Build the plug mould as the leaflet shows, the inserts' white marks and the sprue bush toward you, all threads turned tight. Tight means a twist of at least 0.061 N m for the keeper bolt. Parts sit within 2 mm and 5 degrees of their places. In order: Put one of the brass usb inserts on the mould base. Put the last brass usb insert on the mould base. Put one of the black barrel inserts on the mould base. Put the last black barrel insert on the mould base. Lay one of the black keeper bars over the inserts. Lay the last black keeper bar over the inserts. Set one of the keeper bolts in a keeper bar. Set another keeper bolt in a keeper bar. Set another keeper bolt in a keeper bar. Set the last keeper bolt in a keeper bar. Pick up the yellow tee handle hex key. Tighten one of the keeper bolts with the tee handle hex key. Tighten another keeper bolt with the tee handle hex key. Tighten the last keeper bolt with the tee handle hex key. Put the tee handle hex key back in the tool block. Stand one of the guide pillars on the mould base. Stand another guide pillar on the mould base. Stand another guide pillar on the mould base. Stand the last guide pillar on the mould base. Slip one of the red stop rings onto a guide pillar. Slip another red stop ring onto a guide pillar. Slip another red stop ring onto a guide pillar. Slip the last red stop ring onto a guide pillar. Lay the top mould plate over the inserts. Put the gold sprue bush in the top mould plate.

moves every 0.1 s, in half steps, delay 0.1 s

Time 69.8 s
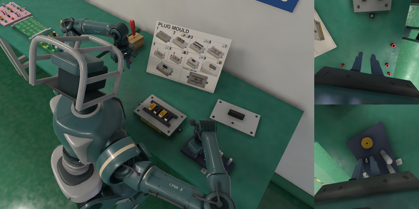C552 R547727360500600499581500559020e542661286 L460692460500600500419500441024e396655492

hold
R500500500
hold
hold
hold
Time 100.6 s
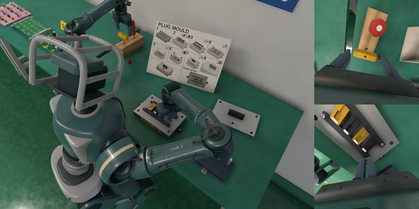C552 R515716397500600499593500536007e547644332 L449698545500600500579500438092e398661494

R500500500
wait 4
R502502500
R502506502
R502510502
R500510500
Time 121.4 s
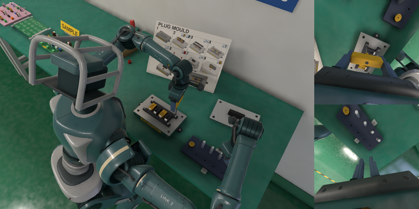C552 R568690337500600500593500536016e534660275 L524698411498600501438500422075e469644459

L504504500498602500500
L504504500498604500500
L504504500498604498500
L504504498498604498500
L504504498498602498500
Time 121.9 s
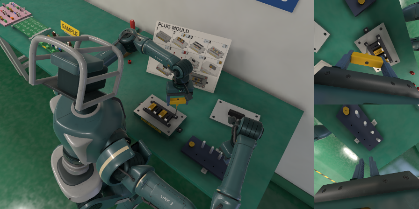C552 R568689337500600500593500536016e534660275 L525699411498600501400498508075e471650460

L506502499498604500500e504514502
L506502499498604498500
L504502496498602498500
L504502496498602498500
L504502496498602498500
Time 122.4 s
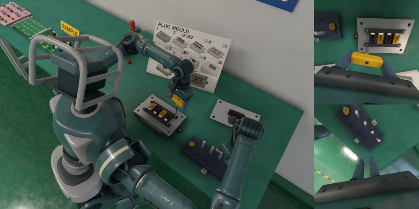C552 R568689337500600500593500536016e534660275 L526699411498600501451498587075e472654460

L502502496498602498500
L502502496498602498500
L502500496498596498500
L502492496498560498500
L502486496498520498500
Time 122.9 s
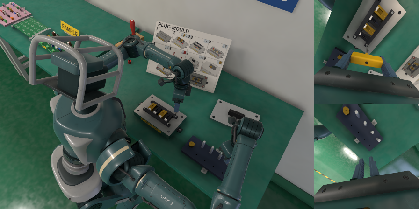C552 R568690337500600500593500536016e534660275 L526698410498600501531500595075e473657460

L502488498
hold
L500498500
hold
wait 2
L500500502500456500500
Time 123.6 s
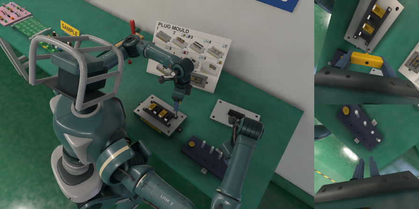C552 R568690337500600500593500536016e534660275 L526697410499600500533501594075e473656460

L500500504500412500500e494482501
L500500504500400500500
L498500502500400502500
L498500502500400502500
L498500502498398500500
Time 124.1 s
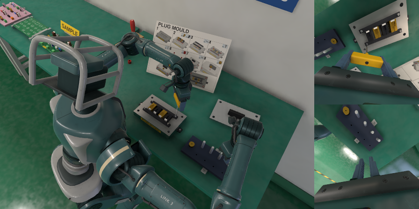C552 R568690337500600500593500536016e534660275 L526697411498600501454499589075e472652460

L498500504498398500500
L498500504500400502500
L498500500500400502500
L496500500500400500500e492478497
L496500500500398500500
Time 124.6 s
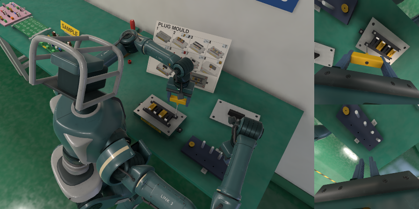C552 R568690337500600500593500536016e534660275 L525697411498600500401498512075e470648460

L498500500500398500500
L498500498500398500500
L498500498500398500500
L496500498500398502500
L498500498500398500500
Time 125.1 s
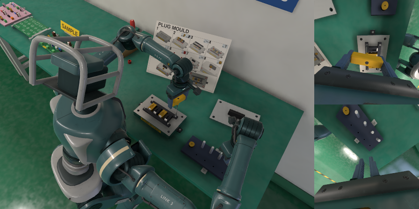C552 R568690337500600500593500536016e534660275 L525697411498600500435499424075e469643459

L498500498500400500500e491474493
L498500496500398500500
L500500498500398500500
L500500498500400500500
L500500498500398500500
